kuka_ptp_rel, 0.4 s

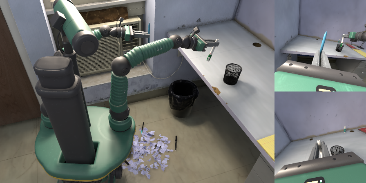R joints 8 -4 -48 92 -37 17 35, 334 -713 905, 40 -88 -25, -91 -41 0, 13. L joints 4 61 101 68 -47 31 -17, 498 -334 850, 17 -97 -18, -99 -17 0, 8. Torso joints 122. Camera -863 -374 1628, 73 6 -68, 7 -100 -1

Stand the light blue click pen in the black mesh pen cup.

R: PTP_REL {A1 17.44, A2 10.19, A3 4.64, A4 -6.01, A5 45.46, A6 -7.05, A7 -39.81}
R: GRIP(0.3)
L: PTP_REL {A1 0.04, A2 0.01, A3 -0.07, A4 0.15, A5 -0.04, A6 -0.13, A7 0.06}
L: GRIP(0.0)
